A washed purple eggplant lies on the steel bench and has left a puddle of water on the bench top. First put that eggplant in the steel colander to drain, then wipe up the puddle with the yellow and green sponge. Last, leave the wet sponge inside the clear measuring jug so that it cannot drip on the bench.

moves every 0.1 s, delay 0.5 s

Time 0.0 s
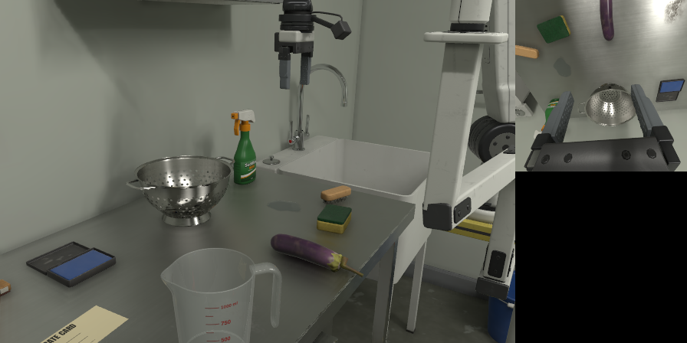C519 R518527468500600500445500417068

hold
R501507498
R504518495499500499500
R506531491498501497500
R508542487498501496500
R509549486498501496500
R510551485497501496500
R510552485497502496500
R510552485497502496500
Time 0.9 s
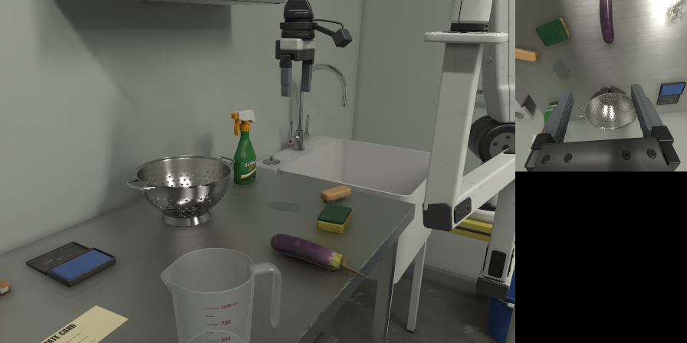C519 R519532467501600499444500417068

R510551485497501496500
R510551485497501496500
R510550486497501497500
R510548486497501497500
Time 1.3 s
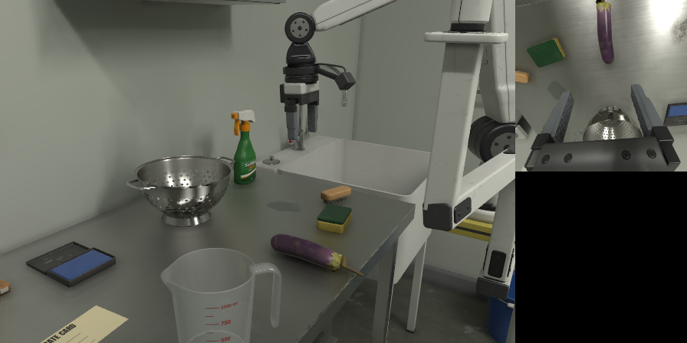C519 R523553461507600495443500418068

R508540488498501497500
R506529491498501498500
R503517495
R501507498
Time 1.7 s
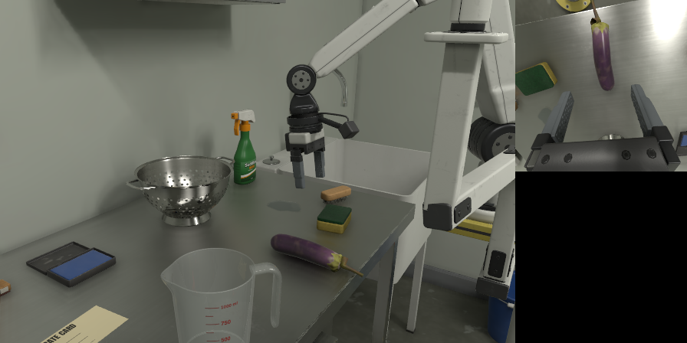C519 R527575454513599491441500419068

hold
hold
R497508504
R493518509500499499500
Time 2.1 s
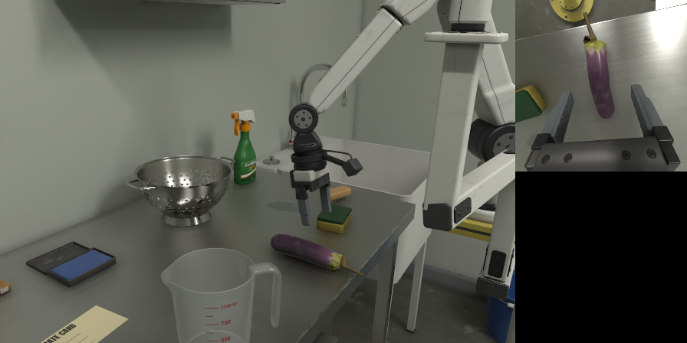C519 R530590450516598488440500420068

R490527511500498499500
R490532511500498500500
R493533508
R496530504
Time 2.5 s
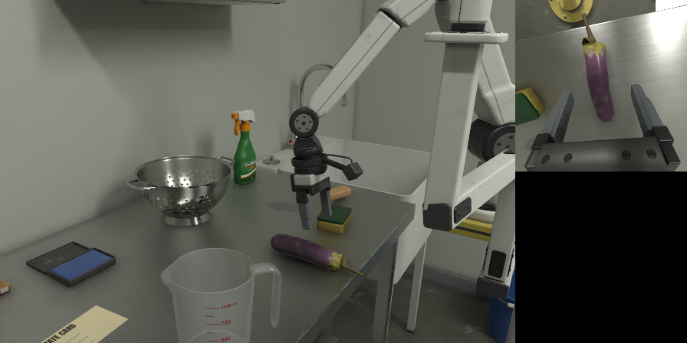C519 R530591450516598487440500420068

R499525502
R500519501
R500511500
hold
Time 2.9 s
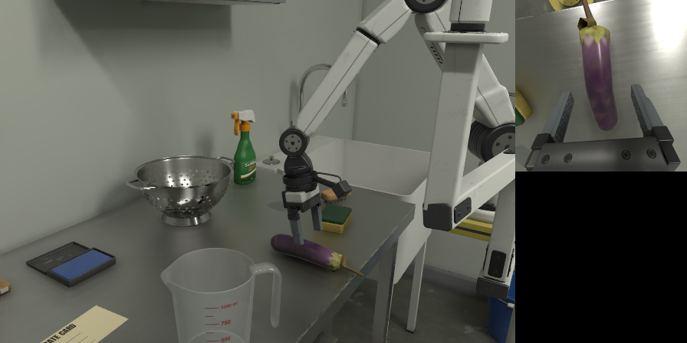C519 R526605454517598488442500419068

hold
R500499500500499500460
R500499500500499500460
R500500500500500500460
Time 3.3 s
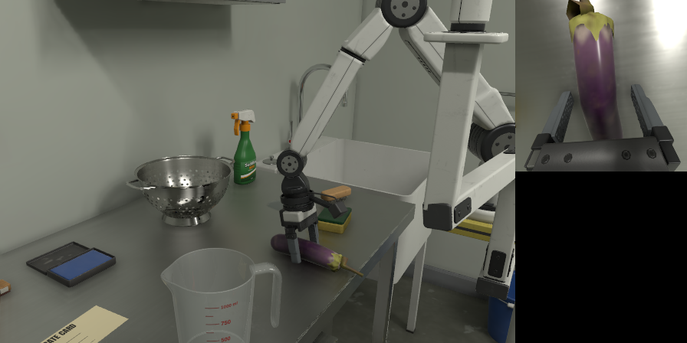C519 R526613455517598488442500419068

R500500500500500500490
R500500500500500500490
R500500500500500500490
R500500500500500500490
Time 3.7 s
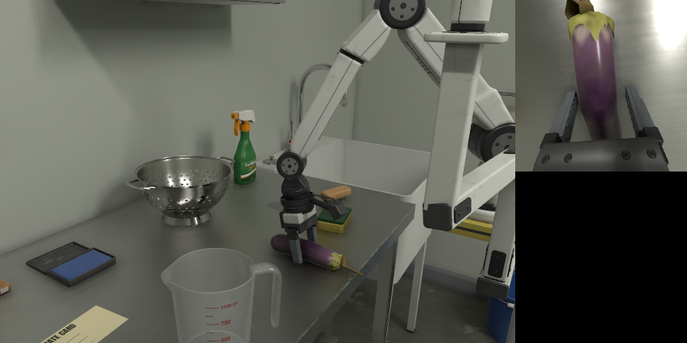C519 R526613455517598488443500418044

hold
hold
hold
hold
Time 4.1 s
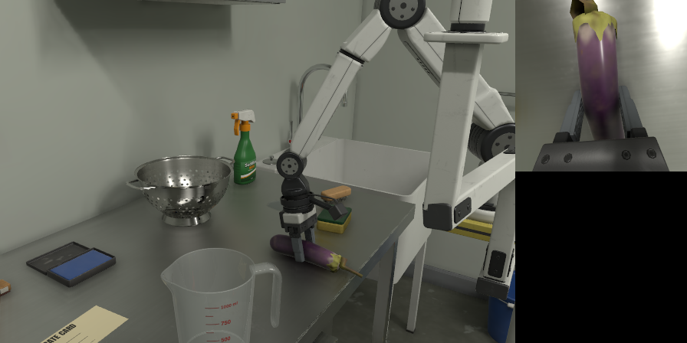C519 R526613455517598488443500418038

R498488501500502500500
R496474503499505499500
R492459505498508498500
R488451508498511497500
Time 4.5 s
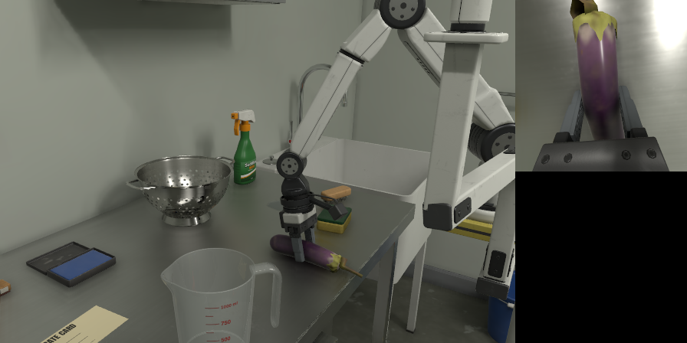C519 R526613455517598488443500418038

R482450513497514496500
R475454517496518496500
R468462521495522496500
R463470525494524496500
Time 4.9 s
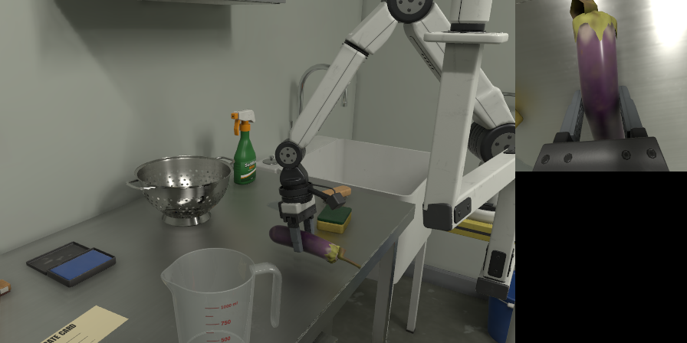C519 R525606456517598486439500421038

R460477528493525496500
R458481528493526496500
R457483528493526497500
R457484529492526498500
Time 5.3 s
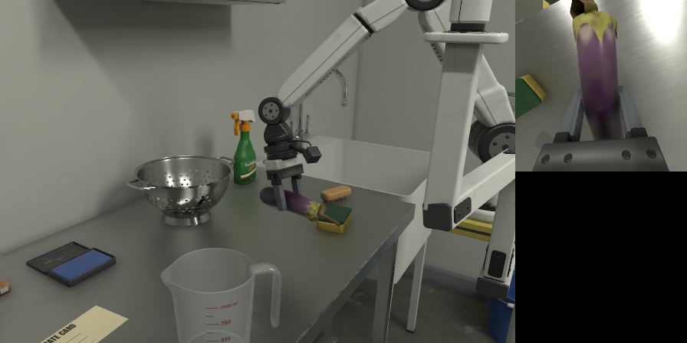C519 R516586462518596477422500437038

R456484529492526499500
R456483529492526500500
R456483529492526501500
R456483530492526502500
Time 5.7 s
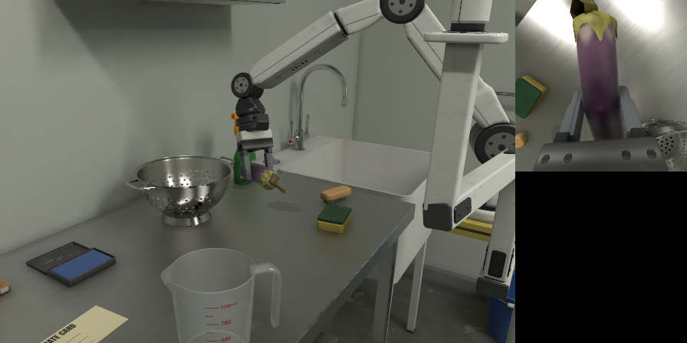C519 R499576473512592462405500470038

R455483530493526502500
R455486530493525503500
R459501527494523504500
R464517523495519504500
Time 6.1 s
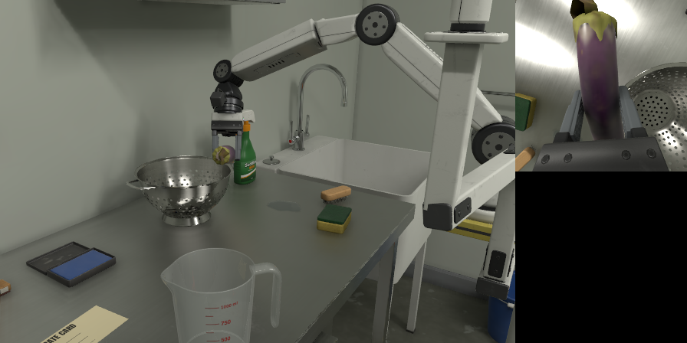C519 R480569486497586449400501508038

R475523516496513503500
R486522509498507501500
R494513503
R498505501
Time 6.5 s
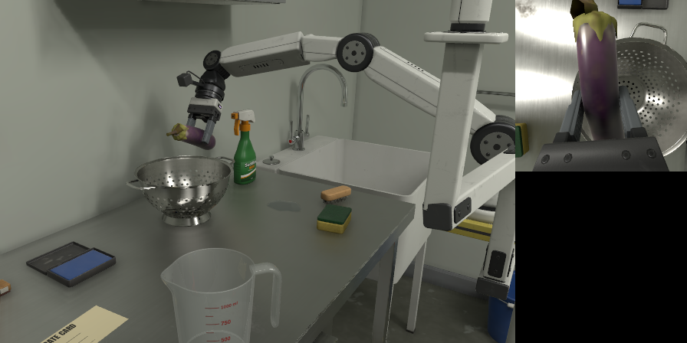C519 R462563499474580446410500543038

hold
hold
hold
R500510500
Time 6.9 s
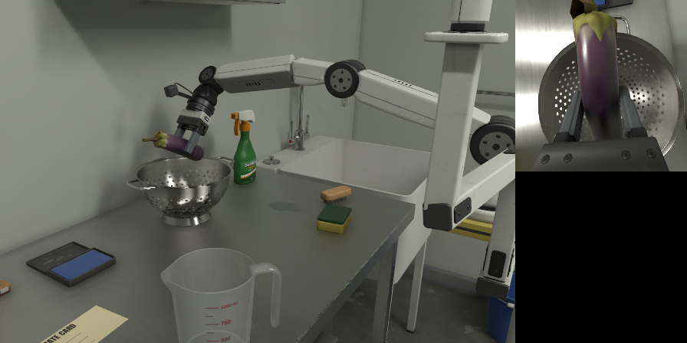C519 R453572505463577447418501558038

R500523500
R500535500
R500541501
R500541501
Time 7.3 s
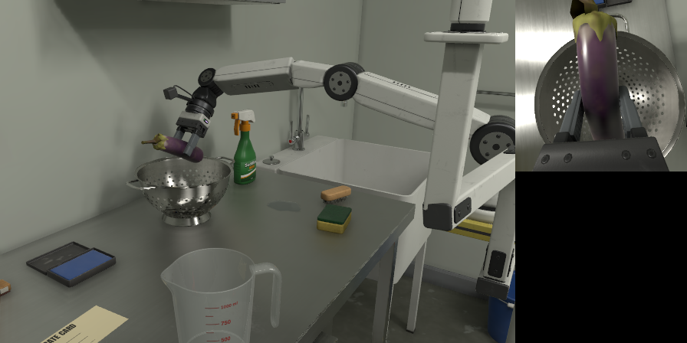C519 R453572505463577447418500558038

R500534500
R500524500
R500516500
hold
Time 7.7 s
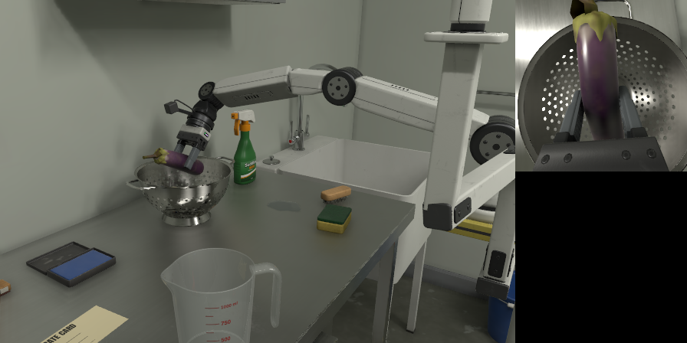C519 R453583505464577447418501557038

R500503500
R500501500
hold
hold
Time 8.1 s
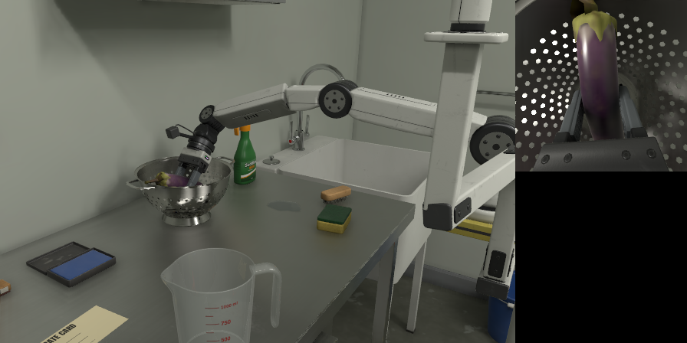C519 R453596505463576447418500557038

R500501500501500500530
hold
hold
hold
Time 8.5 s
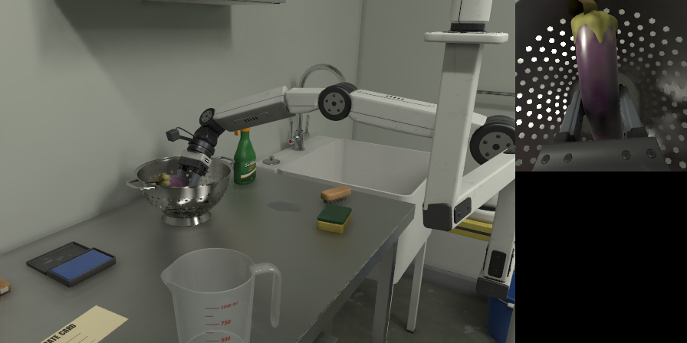C519 R453597505463576447418500557038

R502495502
R504488506
R508479511
R513471513
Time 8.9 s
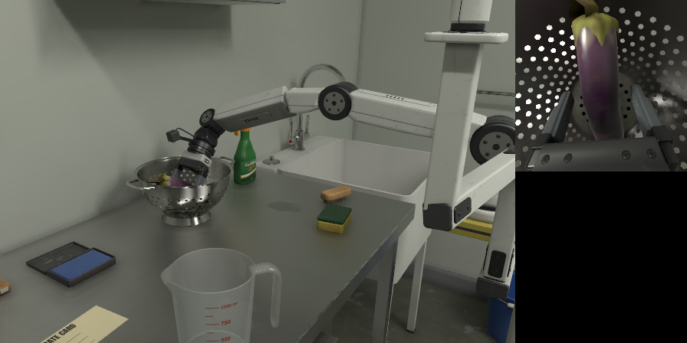C519 R453598505463576447418500557068

R516465511
R517464506
R515470501
R511478500
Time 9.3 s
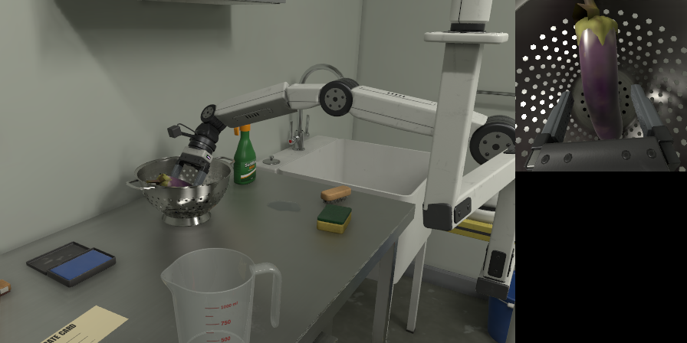C519 R454594506463577447418500557068

R507487499
hold
R501499500
R500500500
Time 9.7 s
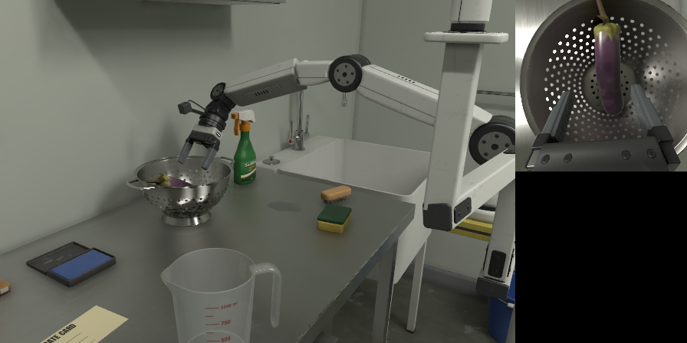C519 R460580510463577448418500557068

hold
R500498500
R503489499
R508480499499499500500
